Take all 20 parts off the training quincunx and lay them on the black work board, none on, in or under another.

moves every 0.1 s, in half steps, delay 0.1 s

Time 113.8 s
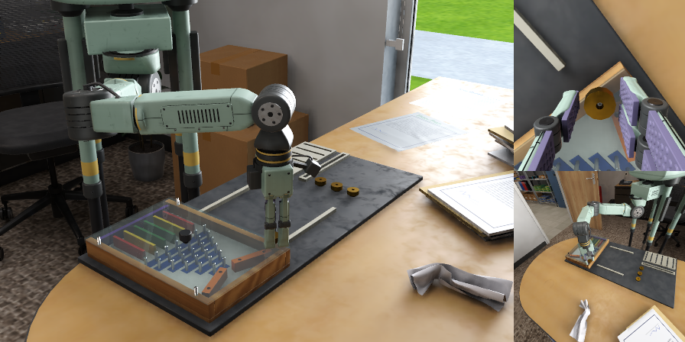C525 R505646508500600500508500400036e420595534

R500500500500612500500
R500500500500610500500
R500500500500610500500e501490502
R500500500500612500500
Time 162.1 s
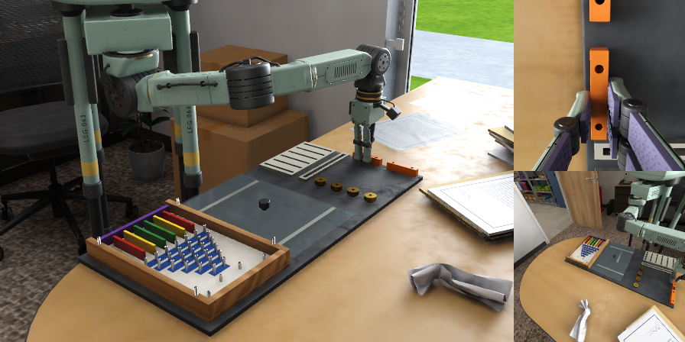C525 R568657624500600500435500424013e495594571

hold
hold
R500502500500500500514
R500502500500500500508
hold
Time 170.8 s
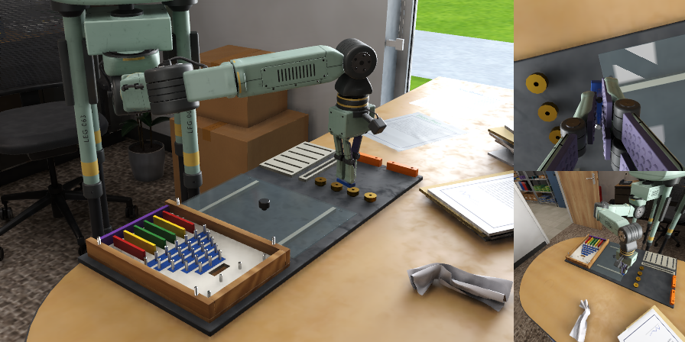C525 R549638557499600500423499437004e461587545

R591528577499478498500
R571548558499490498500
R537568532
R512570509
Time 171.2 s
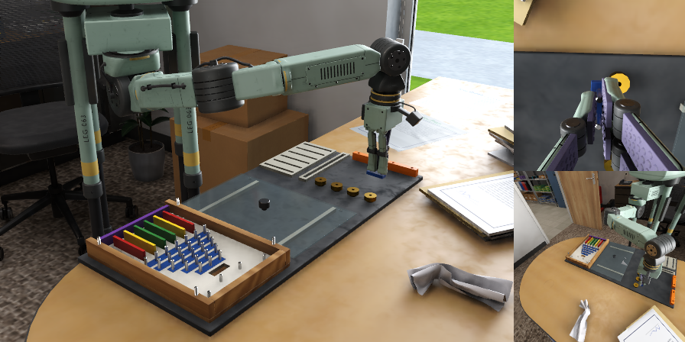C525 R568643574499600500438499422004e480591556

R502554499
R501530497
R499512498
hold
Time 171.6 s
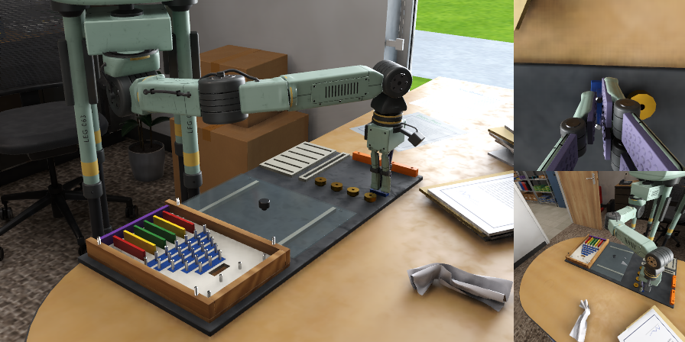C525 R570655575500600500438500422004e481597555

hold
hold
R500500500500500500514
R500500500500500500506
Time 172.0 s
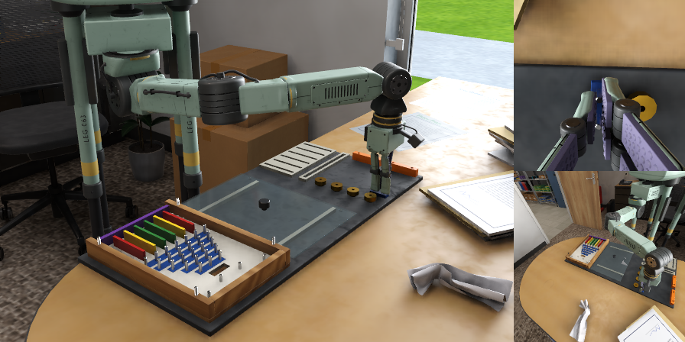C525 R569655575500600500437500422004e481597555

hold
hold
R500486500
R500462500
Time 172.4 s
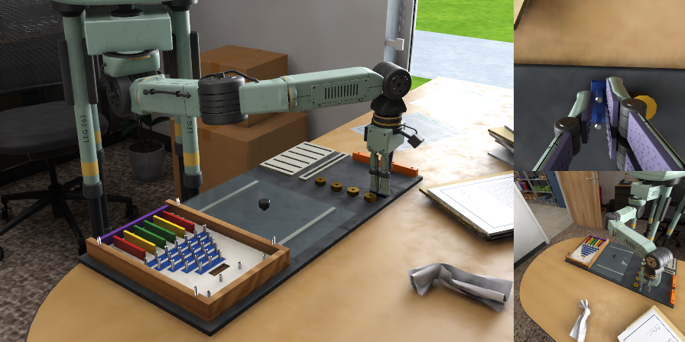C525 R569655575500600500437500422012e481597555

R484440488500504500500
R461430469500512500500
R436444449500526500500
R415468433500540500500e415482450
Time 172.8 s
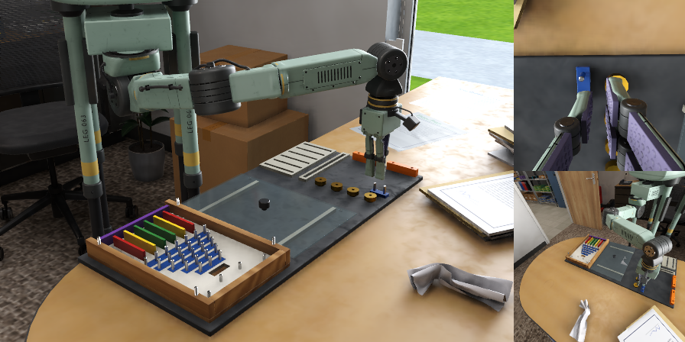C525 R564642570500600500433500426012e477591554

R405488423500552500500
R402498423501556502500
R399500422501558502500
R401502421501558502500
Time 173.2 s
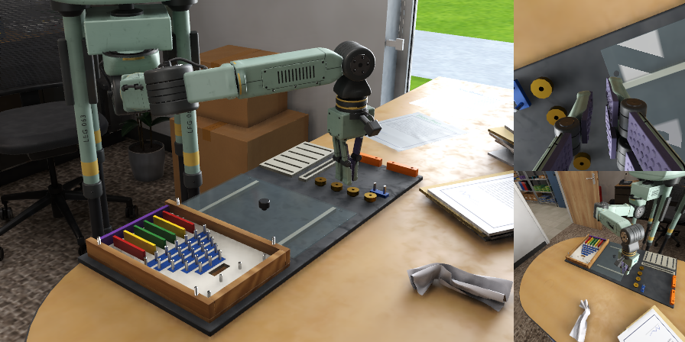C525 R544639554501600500410500457012e457587543

R402502423501558502500
R400502424501558502500
R399500422501558502500
R402500423501558502500
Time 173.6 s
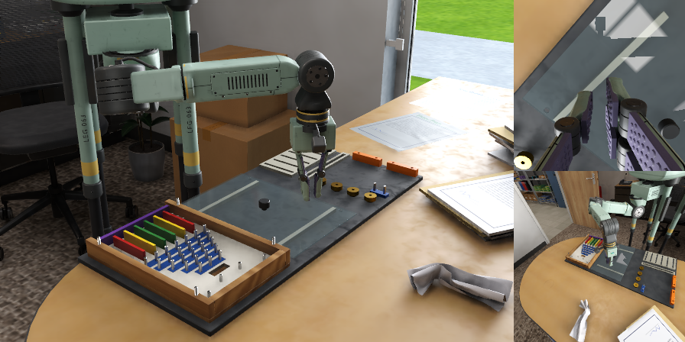C525 R523640537501600500400501498012e435585538

R401500421501558502500e415498501
R402500423500556500500e417502504
R402500423500556500500
R406500425499552503500
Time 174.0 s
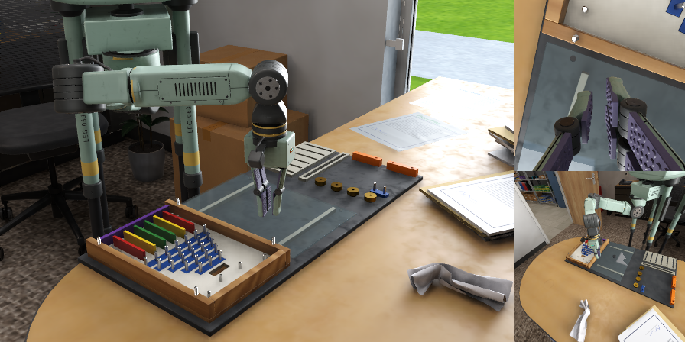C525 R502640520501600500409501541012e415585538

R407502427499542503500
R415504433500526500500
R428510444500514500500
R448516458
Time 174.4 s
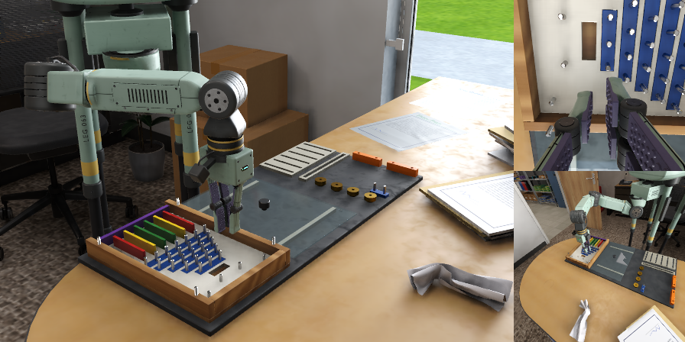C525 R482640505501600500423501564012e400584540

R469516474
R487508489
hold
hold
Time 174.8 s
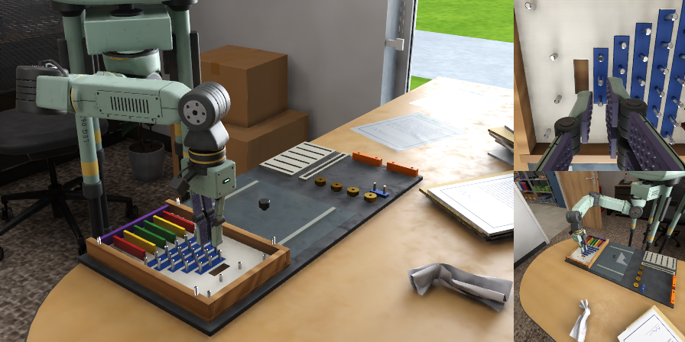C525 R477643500501600500424500565012e396586541

R501516502
R500534500
R500540500
R500536500
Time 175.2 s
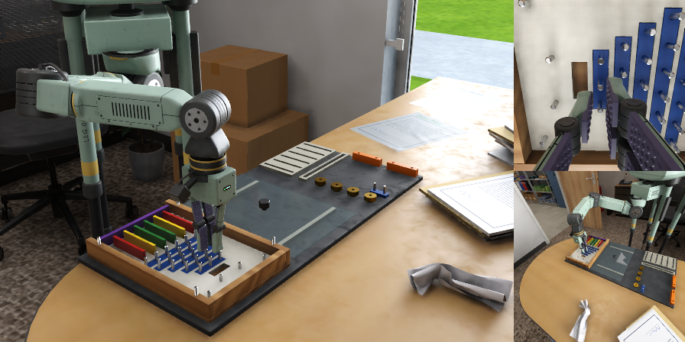C525 R477647500500600500423500564012e396587541

R500528500
R500520500
R501512502
hold
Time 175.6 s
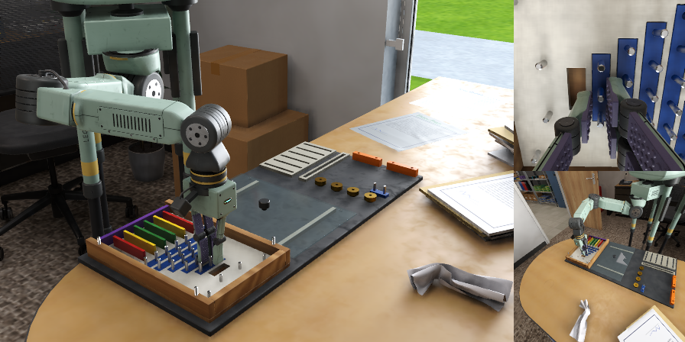C525 R477653500500600500423500564012e395590540

R500500500
hold
R500500500500500500488
hold
hold
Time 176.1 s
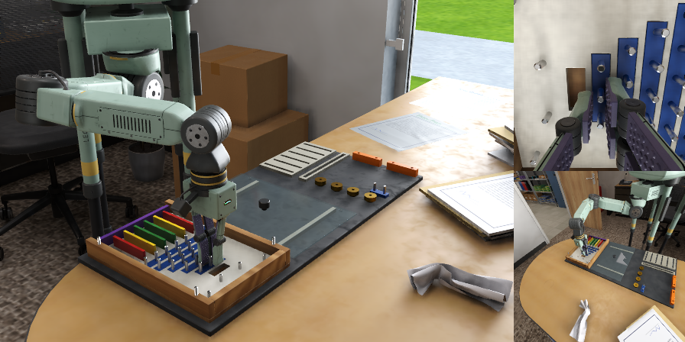C525 R477653500500600500423500564008e395591540

hold
hold
hold
hold
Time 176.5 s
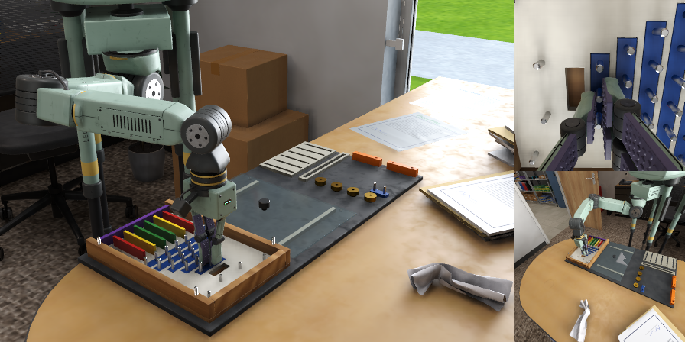C525 R477653500500600500423500564005e395591540

hold
R502498499
R500492500
R500482500
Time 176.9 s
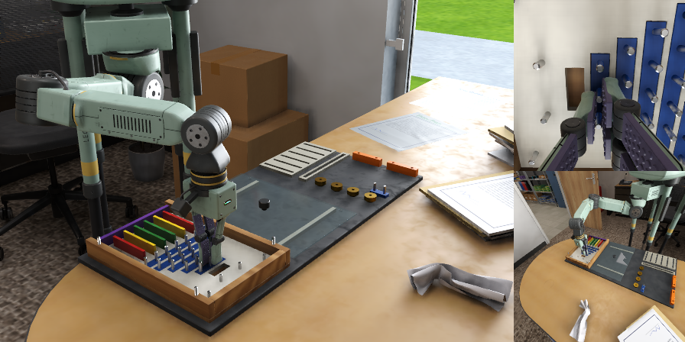C525 R477653500500600500423500564004e395591540

R500468500
R500458500
R499448498
R500446500
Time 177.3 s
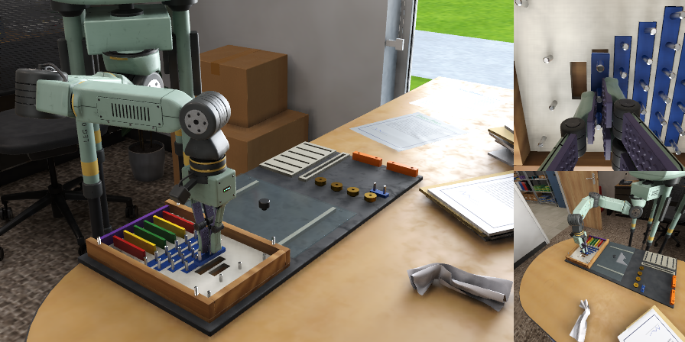C525 R477645500500600500423500564004e395588541

R500466500
hold
hold
hold
R519494517500496500500
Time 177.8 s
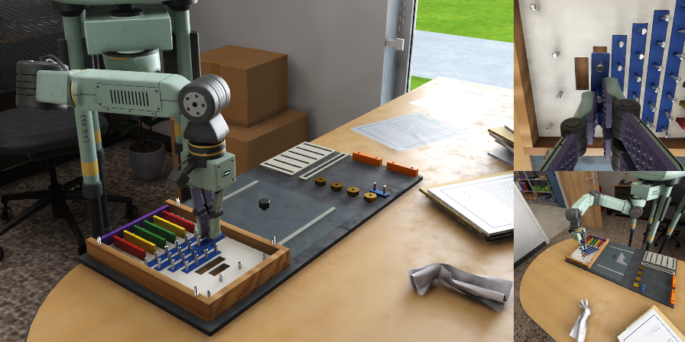C525 R477639500500600500423500564004e396584542

R541488534500488500500
R564490555498474501500e538496490
R578496571500462500500e548502486
R589498578500454500500e558504485
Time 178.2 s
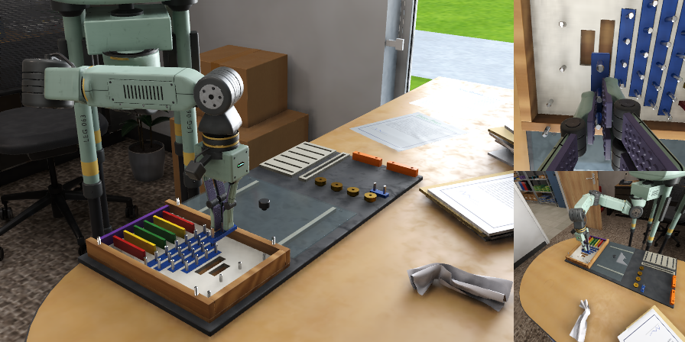C525 R484638507500600500418500557004e401583541

R593498580500448500500
R595500584502444499500
R595500584502444499500
R594500582500446500500
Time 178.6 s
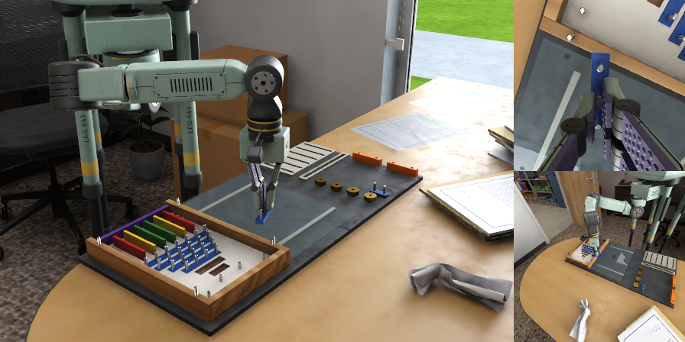C525 R504638525500600500402500522004e415584538

R592500583500446500500
R591500581502448499500
R594500582501446497500
R593500580499446498500
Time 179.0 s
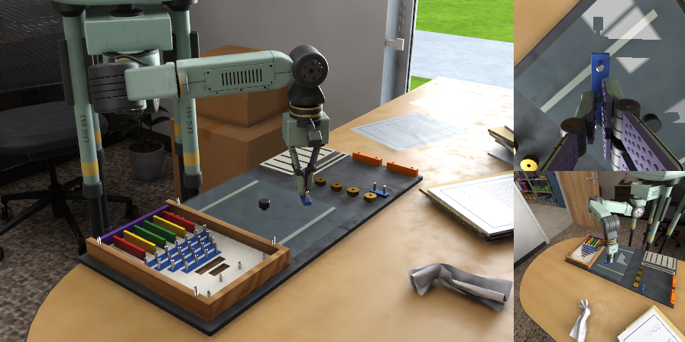C525 R524637543499600500402499481004e435584538

R595500584499446498500
R593500580502448499500
R594500582502446499500
R594502582499454498500
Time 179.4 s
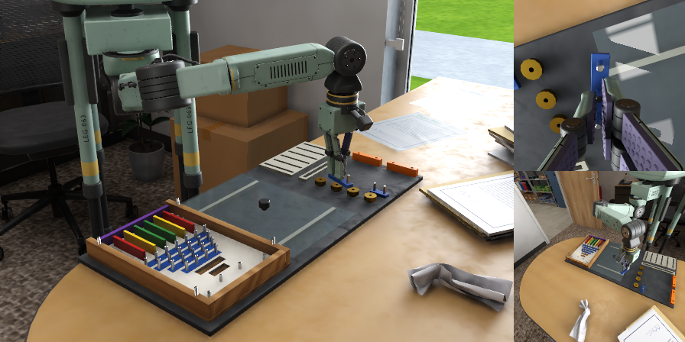C525 R544638561499600500418500443004e457586543

R591506581499464498500
R585524575499478498500
R573544562501490497500
R545562538
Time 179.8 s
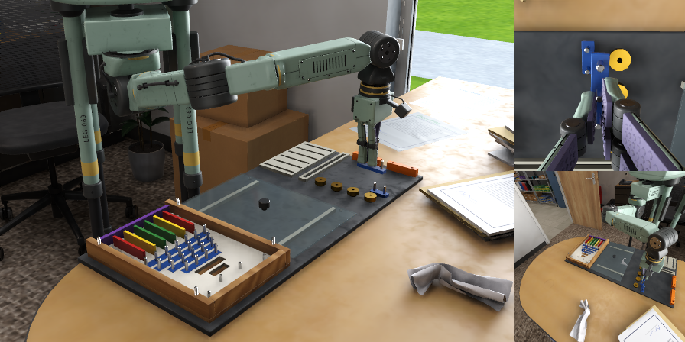C525 R564640579499600500436499423004e478588555

R517568513
R502556499499502498500
R499536498
R499518498
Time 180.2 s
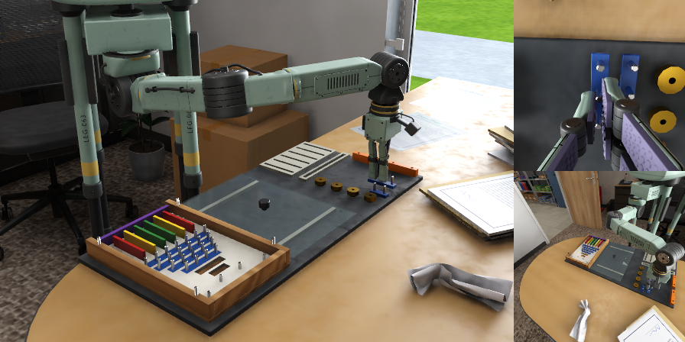C525 R570653584500600500437500422004e483595558

hold
hold
R500500500500500500514
R500500500500500500506
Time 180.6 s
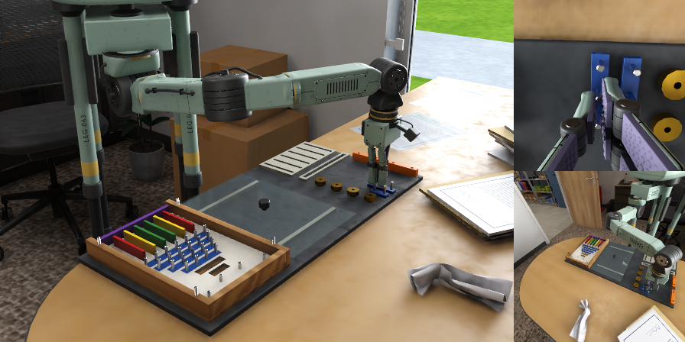C525 R569655584500600500437500422004e483596557

hold
hold
R500496500
R500472500
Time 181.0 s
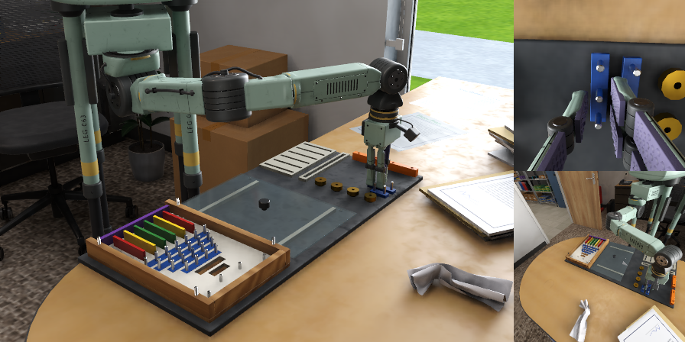C525 R569655584500600500437500422020e483596557

R494444494500502500500e496480500
R469430474500510500500
R439434450500520500500
R416458431500534500500
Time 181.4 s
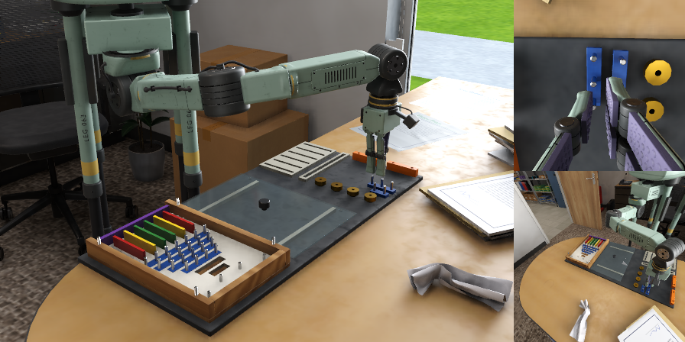C525 R567645582500600500435500424012e480592556

R403482420500548500500
R395496415501556502500
R395500415501556502500
R395502415501558502500
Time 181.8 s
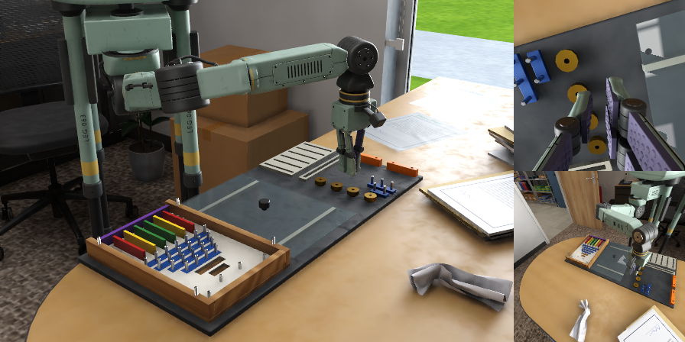C525 R547639566501600500414501448012e459587544

R395502415501558502500
R398500416501556502500
R398500416501556502500e395498489
R396500417501556502500
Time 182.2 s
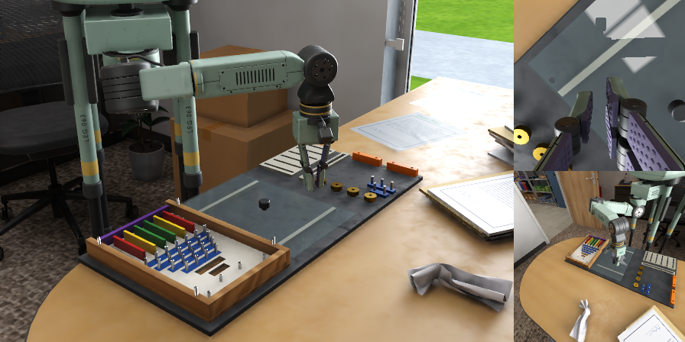C525 R525639547501600500401501489012e435584538

R396502417501556502500
R395500415501558502500
R395500415501556502500
R399500417499552503500
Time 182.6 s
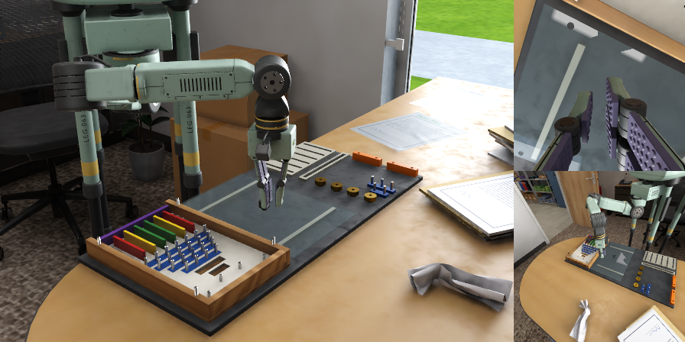C525 R503639528501600500405501531012e412584538

R398502416499550503500
R404502422498536501500
R412506428500520500500e445514513
R434512446500508500500e463518508
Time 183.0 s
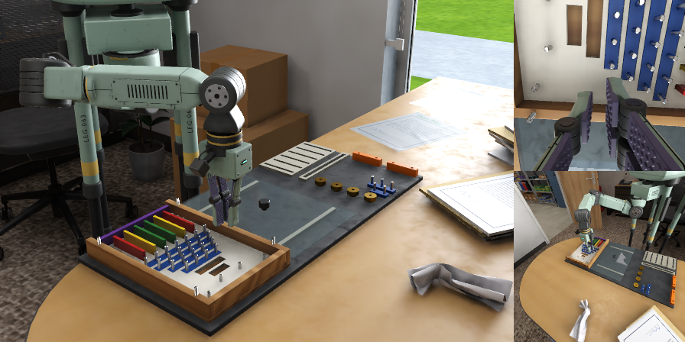C525 R481640510500600500421500562012e396583542

R454518460e477516504
R477512481
hold
R500502500
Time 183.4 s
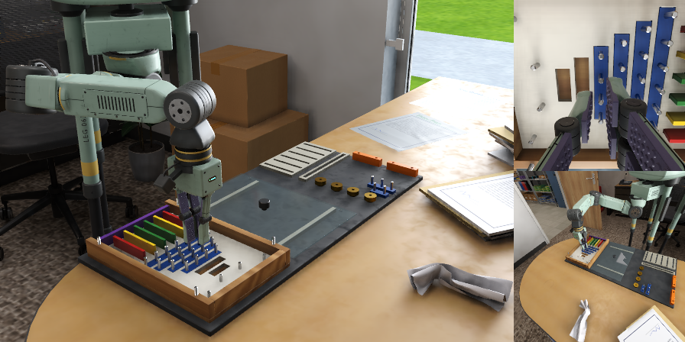C525 R470642501501600500424500565012e390586543

hold
hold
hold
R500516500
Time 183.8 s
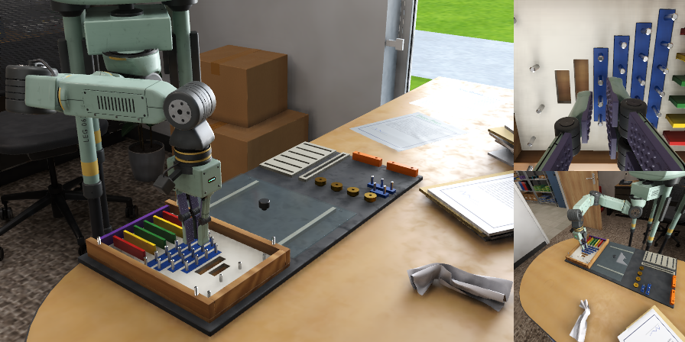C525 R470643501500600500424500565012e390586543

R500532500
R500538500
R500536500
R500530500
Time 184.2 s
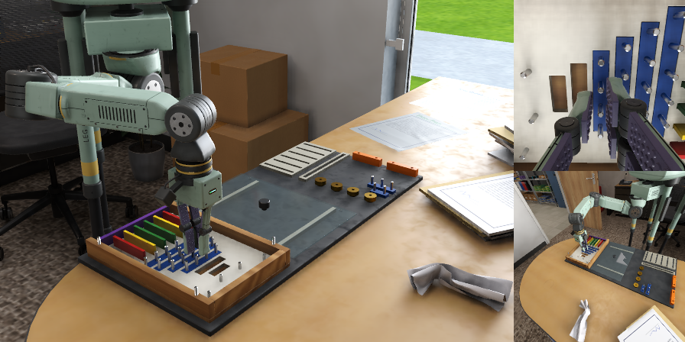C525 R470649501500600500424500564012e390589543

R500522500
hold
R500504500
hold
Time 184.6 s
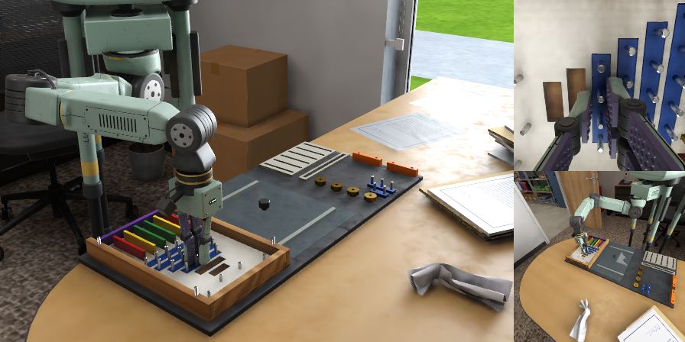C525 R470653501500600500424500564012e390591542

hold
R500498500500500500488
hold
R500500500
hold
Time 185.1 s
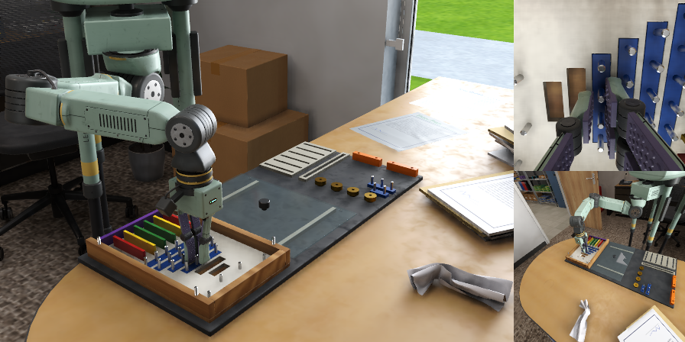C525 R470653501500600500424500564008e390591542

hold
hold
hold
hold
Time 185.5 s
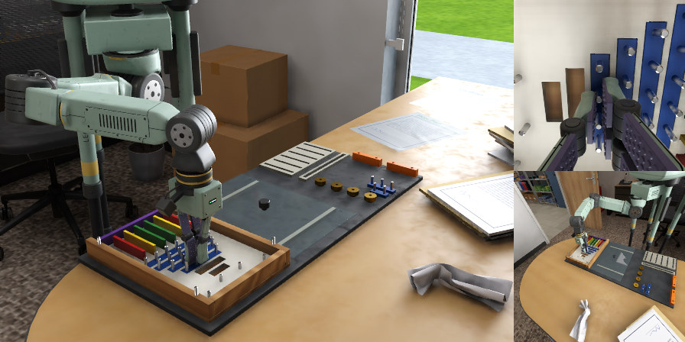C525 R470653501500600500423500564005e390591542

R502498499
R502492499
R500482500
R500468500
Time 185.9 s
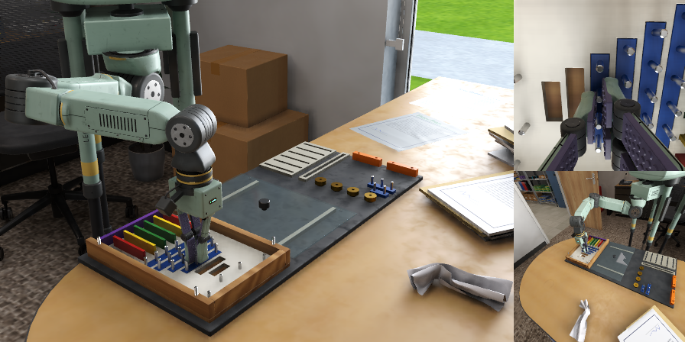C525 R470653501500600500423500564004e390591542

R500458500
R500448500
R500446500
R500466500
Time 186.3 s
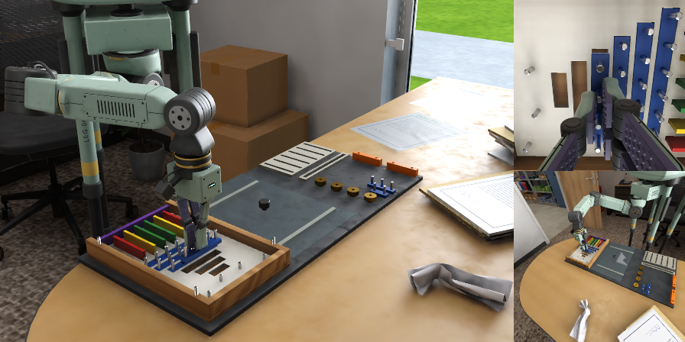C525 R470644501500600500424500565004e390586543

R500490500
hold
hold
R518494519500496500500
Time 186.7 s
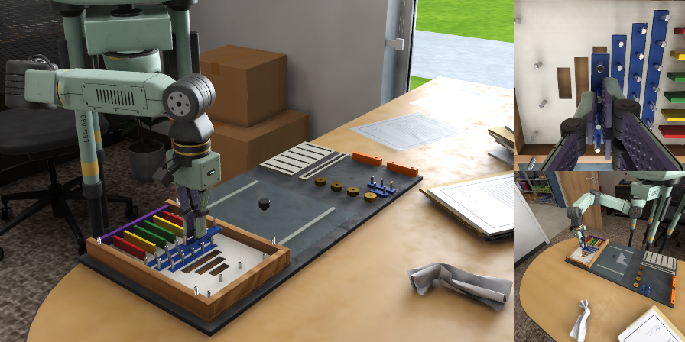C525 R470639501500600500424500564004e390584544

R536488542500488500500
R556490565498474501500
R569494580500462500500
R580498590500452500500
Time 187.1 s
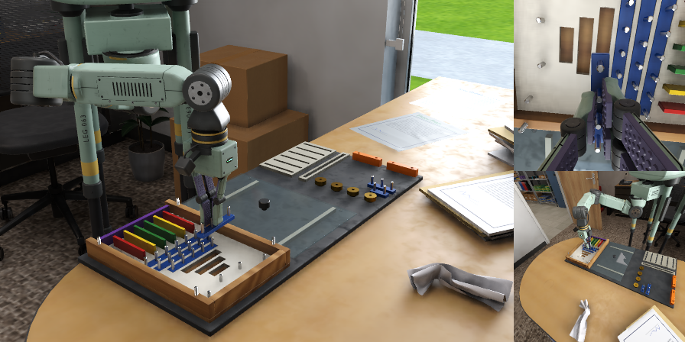C525 R479638512500600499415500553004e393583543

R581500592502448499500e553506481
R582500594503448501500e562508480
R583500595502446499500e571506482
R585500599500444500500e577502485
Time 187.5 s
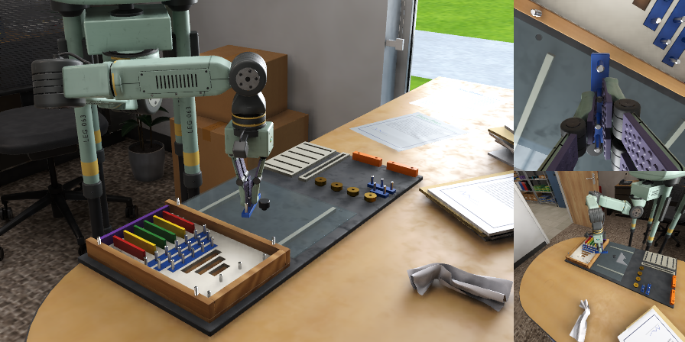C525 R497638532500600500402500517004e405583540

R583500595500446500500e584502489
R582500594502448499500e588504493
R582500594502446499500e593508497
R584500597502444499500
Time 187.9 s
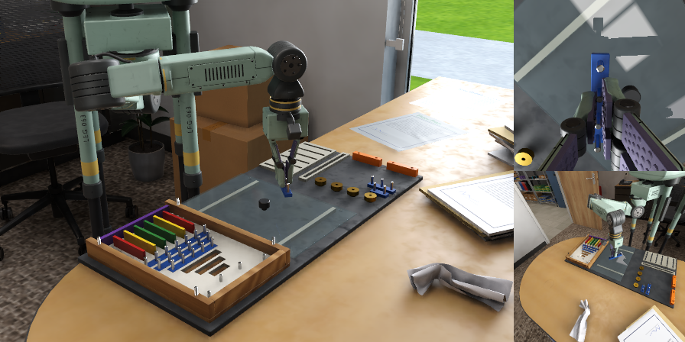C525 R514638554500600500403500476004e423583538

R585500594502446499500
R586500596501446497500
R583500595499448498500
R583500595499454498500
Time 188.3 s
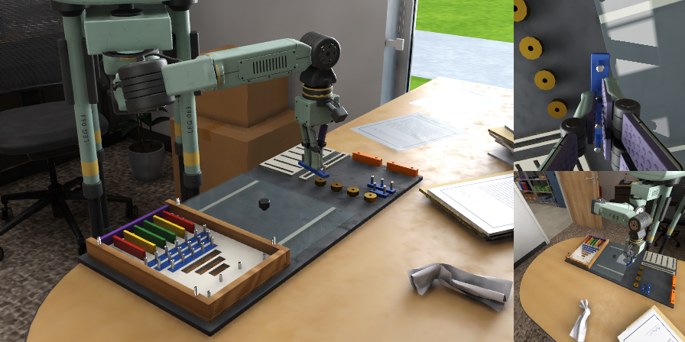C525 R532638574500600500420500440004e446584540

R582504594499462498500
R575524586502478499500
R564544574502490499500
R541562548
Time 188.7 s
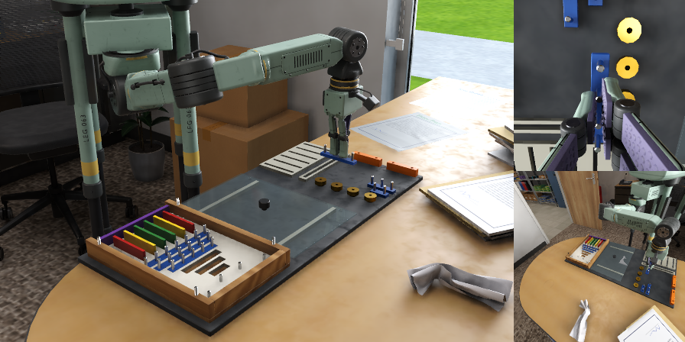C525 R549641594499600500437500422004e468585549

R517568518
R503558501
R499538498
R499518498
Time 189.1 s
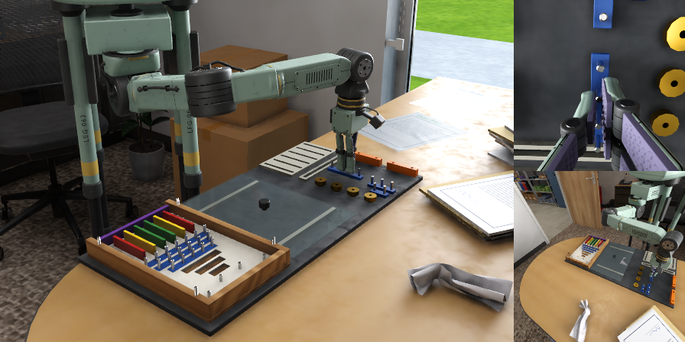C525 R553654599500600500438500422004e475592552

R499506498
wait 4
R499502498
hold
hold
R499502498500500500514
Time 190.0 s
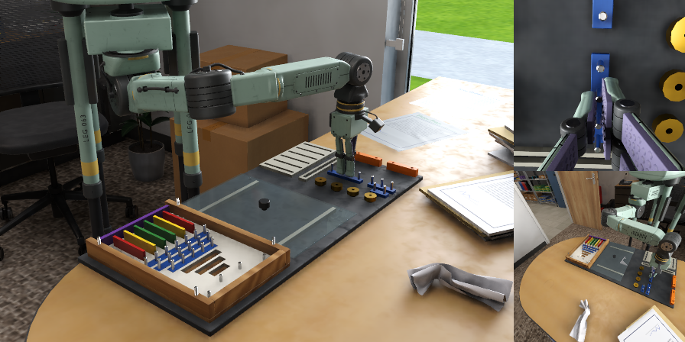C525 R553655599500600500437500422004e475593552

R499502498500500500506
hold
hold
R500484500
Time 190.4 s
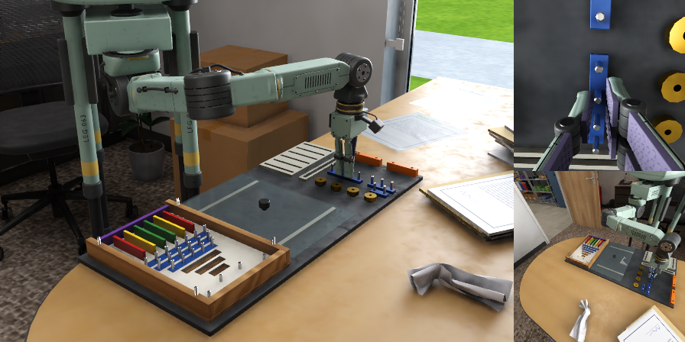C525 R553655598500600500437500422012e475593551

R500458500
R488438486500506500500
R464430461500514500500e457470481
R439442434500526500500e426474464
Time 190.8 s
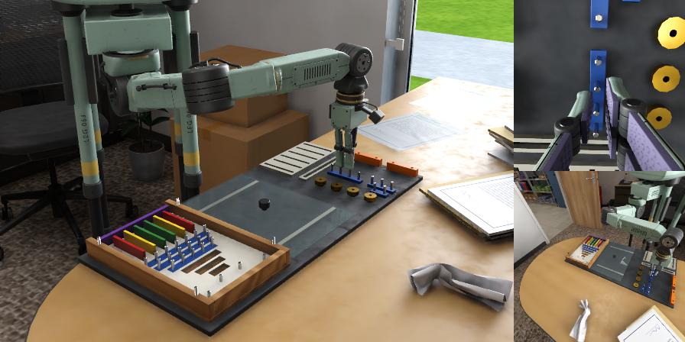C525 R552648597500600500436500423012e473589551

R422470418500540500500e406482457
R413490409498552501500
R412500408501556502500
R411500406501556502500
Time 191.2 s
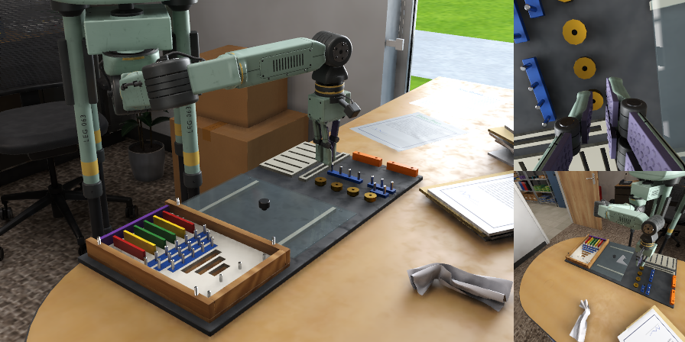C525 R536640581501600500417501444012e454584543

R411502406501556502500
R412500408501556502500
R411500406499558503500
R412500408499556503500
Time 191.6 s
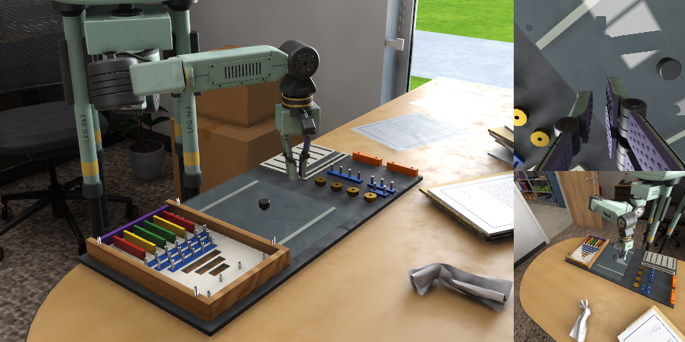C525 R517640560501600500401501483012e429583538

R412502408500556500500e406500508
R410500404500558500500e406502513
R410500404498558501500e416500519
R413500409499554503500
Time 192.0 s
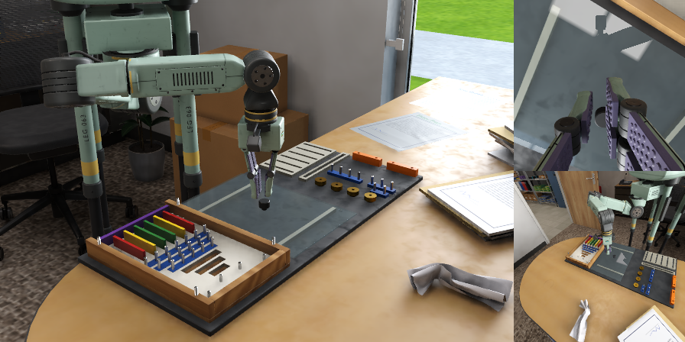C525 R498640539501600500404501526012e407582539

R411500406499552503500
R413502409500542500500
R422504418500528500500
R435510431498514501500
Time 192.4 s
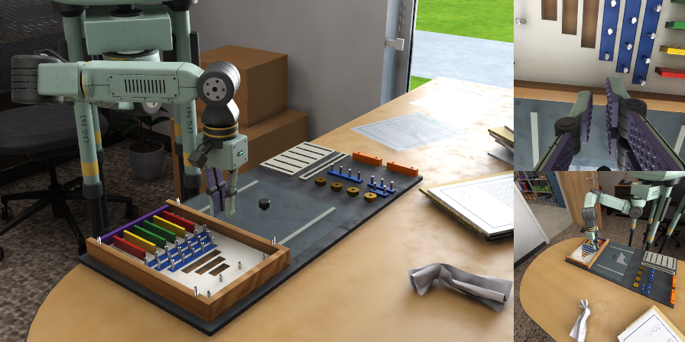C525 R479640519501600500420500559012e392582544

R452516449
R470516469
hold
R499502498
